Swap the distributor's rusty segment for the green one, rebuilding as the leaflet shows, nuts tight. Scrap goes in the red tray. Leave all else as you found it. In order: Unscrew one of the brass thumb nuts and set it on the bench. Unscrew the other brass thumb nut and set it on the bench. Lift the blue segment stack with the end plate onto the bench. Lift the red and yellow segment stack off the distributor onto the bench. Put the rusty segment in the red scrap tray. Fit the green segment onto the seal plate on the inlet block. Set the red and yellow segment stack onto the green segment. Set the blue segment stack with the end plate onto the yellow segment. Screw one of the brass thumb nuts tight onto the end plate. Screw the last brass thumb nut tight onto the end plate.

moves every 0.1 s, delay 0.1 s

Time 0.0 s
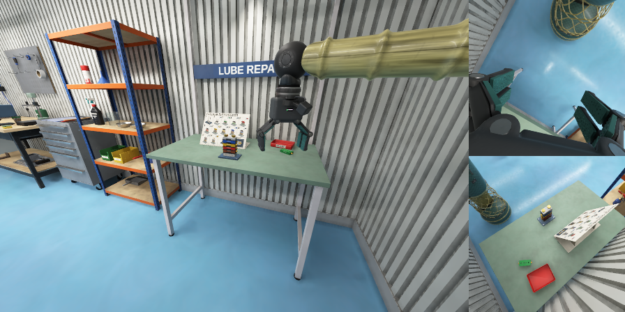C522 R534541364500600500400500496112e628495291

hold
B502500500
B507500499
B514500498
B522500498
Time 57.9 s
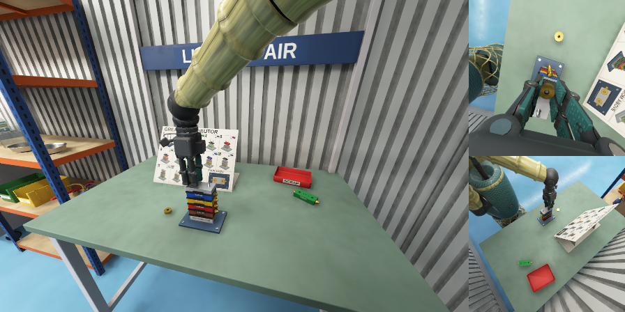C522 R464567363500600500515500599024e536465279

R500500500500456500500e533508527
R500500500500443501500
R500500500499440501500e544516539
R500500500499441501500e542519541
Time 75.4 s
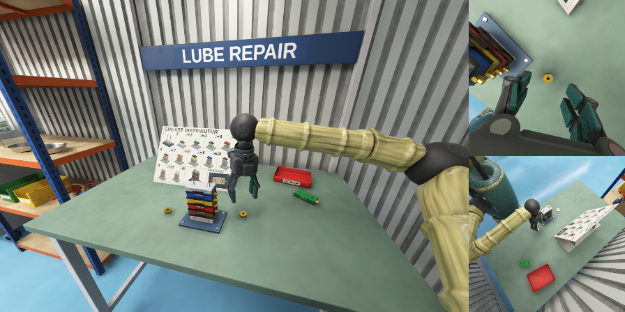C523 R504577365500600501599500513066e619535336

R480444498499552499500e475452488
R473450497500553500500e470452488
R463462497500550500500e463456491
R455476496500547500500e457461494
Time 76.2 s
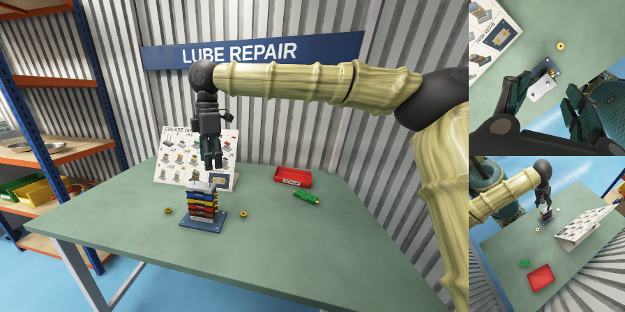C522 R475552362501600500519499402066e588502328

R490525499500528501500e491492497
R496520499500518501500e497497498
R499512499500510501500e500499499
R500506500500504500500e501500500
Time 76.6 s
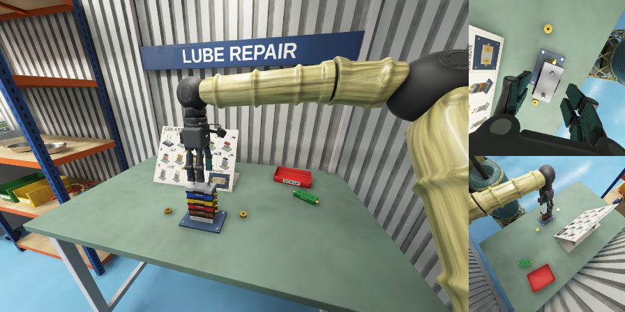C522 R470561361500600500480500402066e585500327

R500502500500501500500e501500500
Re501501500
hold
R500499500
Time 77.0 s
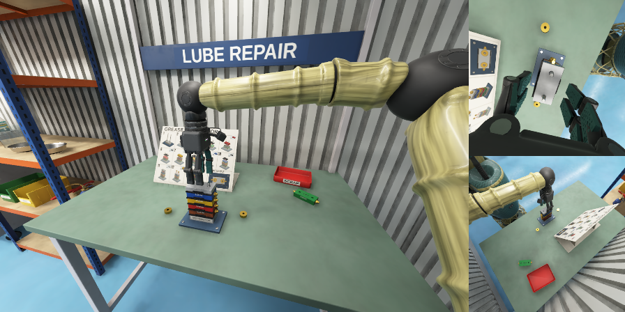C522 R470562362500600500479500402066e585500327

hold
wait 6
R499510499
R498521498
R499530499e501509508
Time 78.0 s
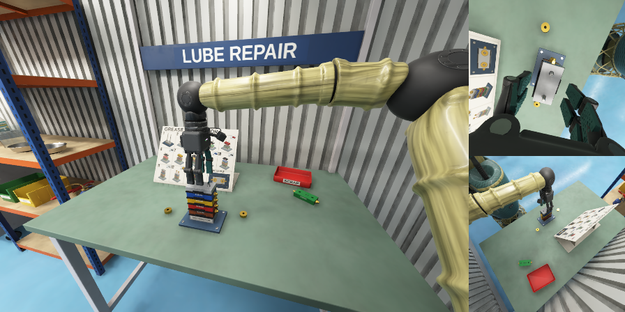C522 R470567361500600500479500402066e585501328

R499532500e502511509
R500526500e501508507
R500517499e501505504
R500507499e501502502
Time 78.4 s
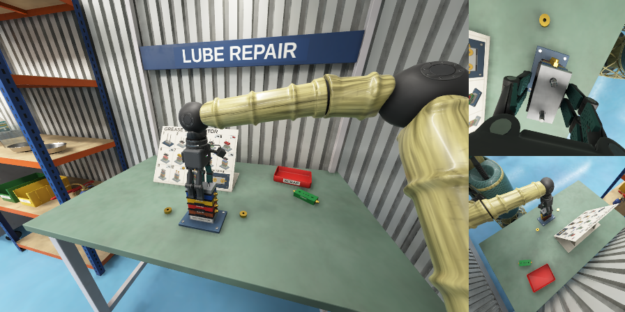C522 R470578361500600500479500402066e585504331

Re501501501
hold
R499500500501500500476
hold
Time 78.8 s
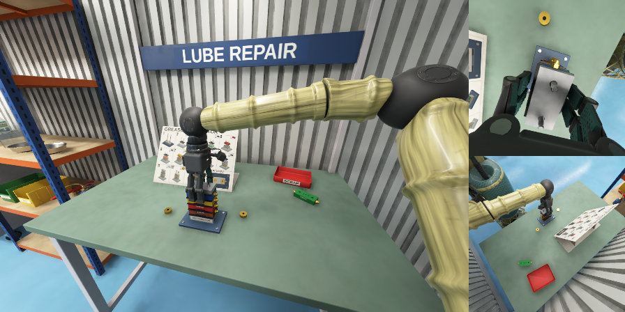C522 R470579361500600500479500402066e585504331

R500500499500500500500
hold
hold
hold
